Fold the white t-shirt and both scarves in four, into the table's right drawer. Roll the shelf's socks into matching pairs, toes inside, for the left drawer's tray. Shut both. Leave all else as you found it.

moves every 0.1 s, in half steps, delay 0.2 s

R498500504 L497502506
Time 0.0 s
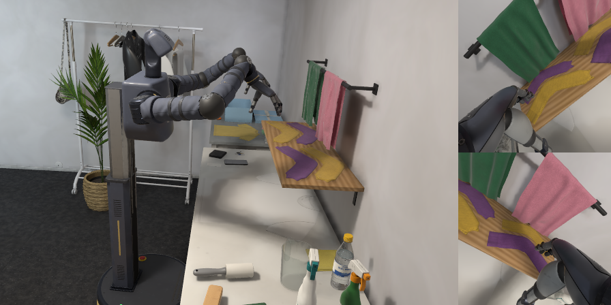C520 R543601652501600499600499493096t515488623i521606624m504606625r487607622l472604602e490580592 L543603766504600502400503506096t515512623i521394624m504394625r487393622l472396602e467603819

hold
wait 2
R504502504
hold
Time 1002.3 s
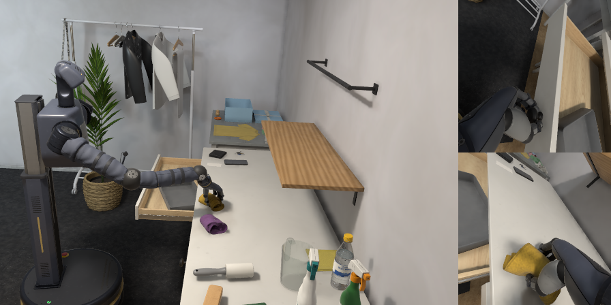C520 R491729681500600500566500575028t516529623i521570624m505573625r488569622l472571610e405676632 L390752779594528481506431428017t514468623i520438624m505436625r487438622l473437610e267711766

Rt500506499i500496500m500497500r500498500
Rt501513497i500493499m500496500
Rt501513497i500493499m500496500l500499500
Rt500507498r500497500l500498500
Rt500502500i500497500l500497500
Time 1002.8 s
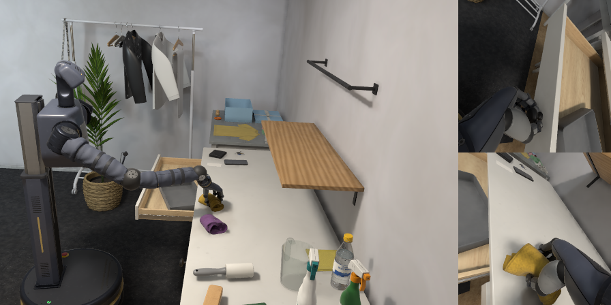C520 R491729681500600500566500575021t516532623i521567624m505569625r488567622l472569610e405676632 L390752779594528481506431428017t514468623i520438624m503436625r487438622l473437610e267711766

Rt500499501i500498500r500497500
Rt500498501i500499500
Ri500499500r500498500l500498500
Rt500499500r500498500
hold
Rt500499500i500499500
hold
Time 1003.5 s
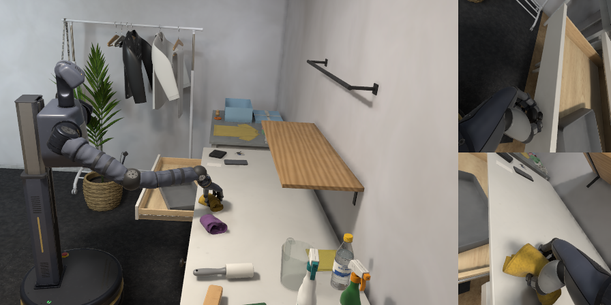C520 R491729681500600500566500575024t516528624i521567625m505568625r487564622l472565610e405676632 L390752779594528481506431428017t514468623i520438624m503436625r487438622l473437610e267711766

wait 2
Rt499500500i500500501
Rt499499500i500501500m499501500r500502500l500503500
Ri500499500m499499501r500504500l500505500
Rt500499501i500499500r500505499
R498500504t500502500i500498500m500501500r500498499l500498500
R498498504t501509498i500495499m500499499r500495500l500495500
R498496504t501513497i500493498m500497499r500494500
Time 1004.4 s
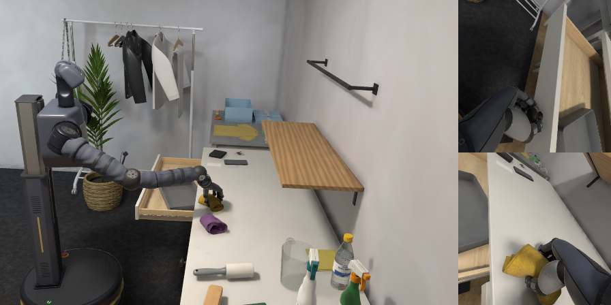C520 R490729681500600500566500575026t515526625i521567626m504568625r487567621l472569610e405676632 L390752779594528481506431428017t514468623i520438624m503436625r487438622l473437610e267711766

R500494504t500508498i500495499m500498500
R500490504t500503500i500498500
R498488504t500501500
R498486502t500500501r500498500l500499500
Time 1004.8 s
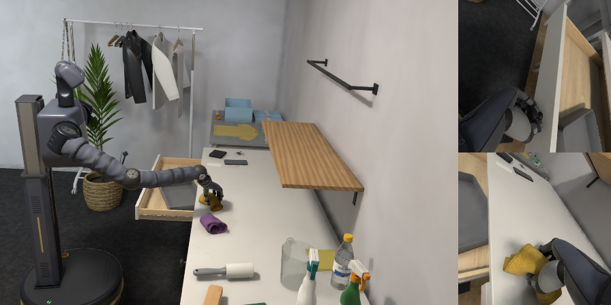C520 R491727681500600500566500575018t515532623i521564625m504566625r487563622l472564610e405675632 L390752779594528481506431428017t514468623i520438624m503436625r487438622l473437610e267711766

R498486502t500501500l500498500
R498484504t500501500r500498500
R497484506m500499500r500498500
R497482506e498492476
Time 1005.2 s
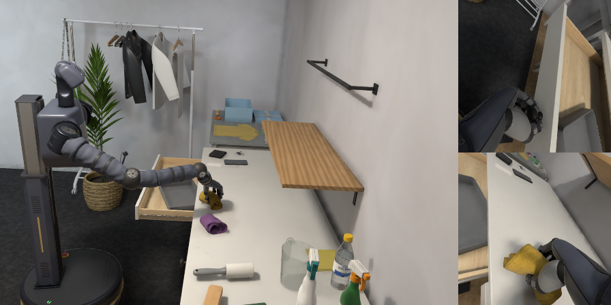C520 R490724681500600500566500575021t515530624i521564625m504566625r487562622l472562610e405674630 L390752779594528481506431428017t514468623i520438624m503436625r487438622l473437610e267711766

R495480506e499492474
R493478507t500501500i500499500e499494474 Lt505468486i500515496
R493478507
R495482508
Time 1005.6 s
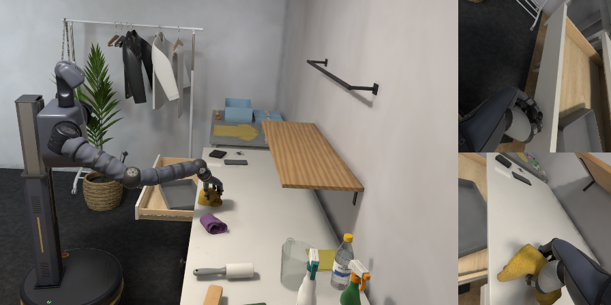C520 R490719682500600500566500575021t515529624i521564625m504566625r487561622l472562610e406672629 L390752779594528481506431428017t514468623i520438624m503436625r487438622l473437610e267711766

R497492506r500498499l500499500
hold
hold
hold
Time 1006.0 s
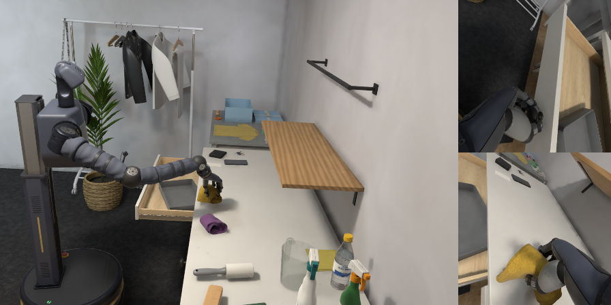C520 R489717682500600500566500575022t515529625i521565626m504566625r487560622l472561610e406671628 L390752779594529481506431428017t515469623i520438624m504436625r487438622l473437610e267711766

hold
hold
hold
hold
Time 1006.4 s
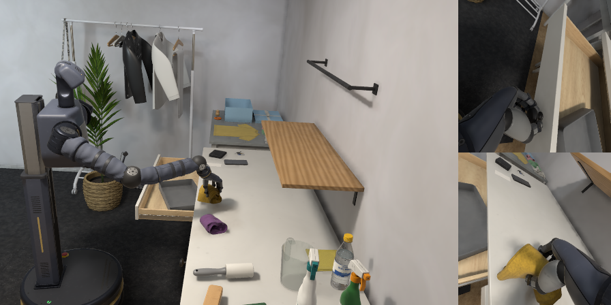C520 R489717682500600500566500575022t515529625i521565626m504566625r487560622l472561610e406671628 L390752779594529481506431428017t515469623i520438624m503436625r487438622l473437610e267711766

hold
hold
hold
hold
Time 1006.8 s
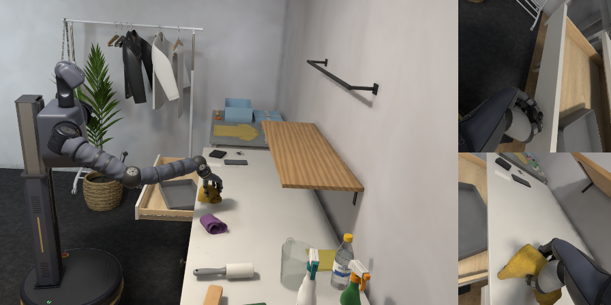C520 R489717682500600500566500575022t515529625i521565626m504566625r487560622l472561610e406671628 L390752779594529481506431428017t515469623i520438624m504436625r487438622l473437610e267711766

R488498517502500498500
R477494530
R472494535502500498500
R474494538502500498500
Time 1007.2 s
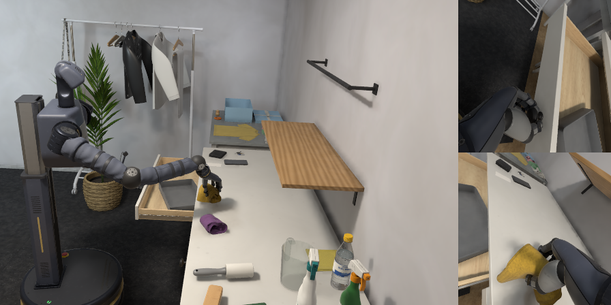C520 R487716685501600501566499575022t515529625i521565626m504566625r487560622l472561610e406673627 L390752779594529481506431428017t515469623i520438624m504436625r487438622l473437610e267711766

R474498540502500498500
R474498540502500496500
R474498542504500496500
R474498542
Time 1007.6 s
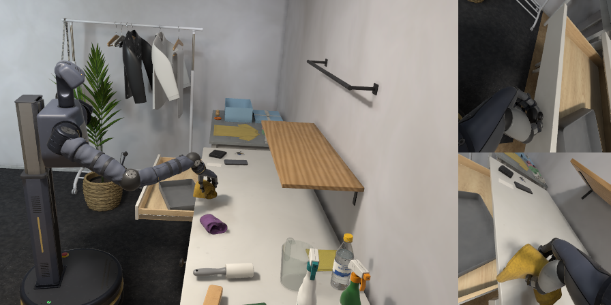C520 R482715693503600503566496575022t515529625i521565626m504566625r487560622l472561610e404675627 L390752779594529481506431428017t515469623i520438624m504436625r487438622l473437610e267711766

R474500542502500498500
R474500544502500498500
R473500546504500498500
R473502548504500498500
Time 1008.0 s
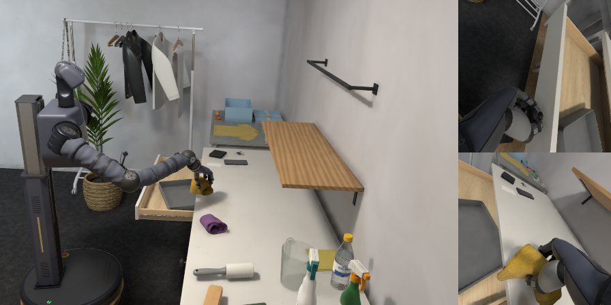C520 R477714701505600505566493575022t515529625i521565626m504566625r487560622l472561610e404677629 L390752779594529481506431428017t515469623i520438624m504436625r487438622l473437610e267711766

R475504546502500498500
R475504548502500498500
R473504552502500498500e493506489
R472504556502500498500
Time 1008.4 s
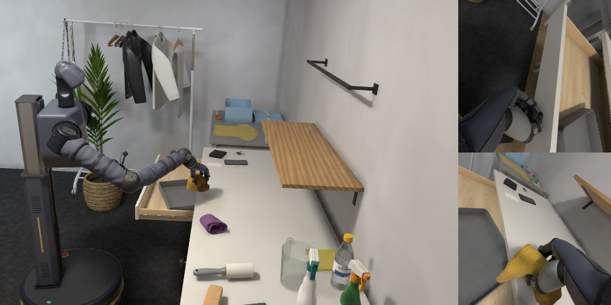C520 R472714711507599508566490575022t515529625i521565626m504566625r487560621l472561610e403680632 L390752779594529481506431428017t515469623i520438624m504436625r487438622l473437610e267711766

R474504560502500496500
R472508560
R472508562502498498500
R472508564502500498500
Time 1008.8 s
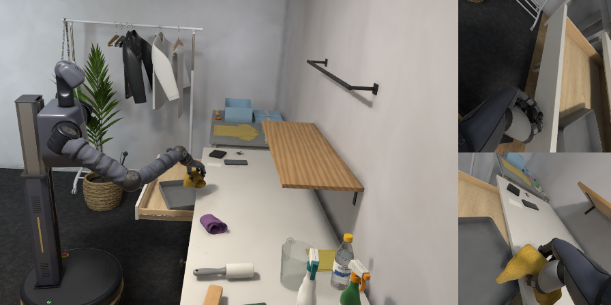C520 R466715723509599509565487575021t515529625i521565626m504566625r487560621l472561610e403681638 L390752779594529481506431428017t515469623i520438624m504436625r487438622l473437610e267711766

R474510564502500498500 Lm501515491
R474510564502500498500
R474510562504500496500
R474510560
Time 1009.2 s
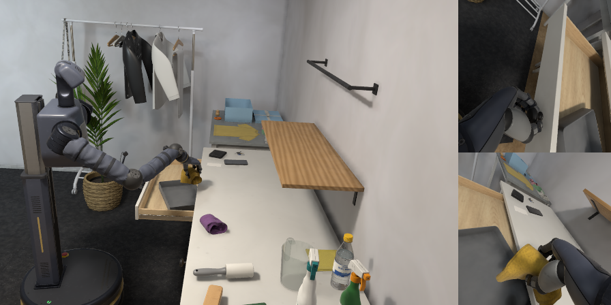C520 R460716736510599511565485575021t515529625i521565626m504566625r487560621l472561610e402683647 L390752779594529481506431428017t515469623i520438624m503436625r487438622l473437610e267711766

R476512558502500498500
R478512556502500498500
R481514552502500498500
R481514550502500498500
